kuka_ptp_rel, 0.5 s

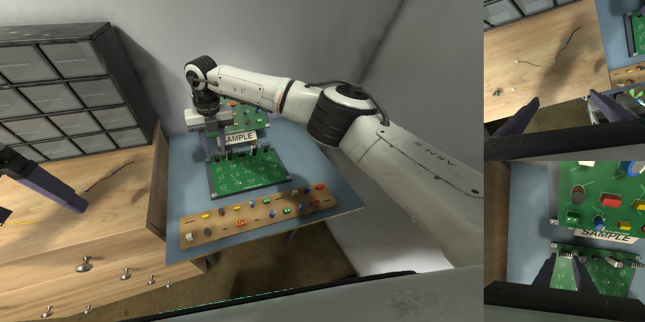R joints 87 -3 -85 52 -96 92 46, 551 25 923, 0 0 -100, 13 -99 0, 41. L joints 89 80 -66 125 -77 109 -133, 330 350 1036, 0 0 -100, 0 -100 0, 128. Torso joints 362. Base. Head -8 49. Camera 147 -11 1328, 65 -9 -75, -14 -99 0

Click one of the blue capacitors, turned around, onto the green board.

R: PTP_REL {A1 -0.78, A2 15.82, A3 1.84, A4 33.04, A5 1.66, A6 3.47, A7 16.98}
R: GRIP(25.8)
L: PTP_REL {A1 -0.17, A2 0.11, A3 -0.11, A4 0.06, A5 -0.16, A6 -0.22, A7 -0.11}
SET_torso({t1 1.2})
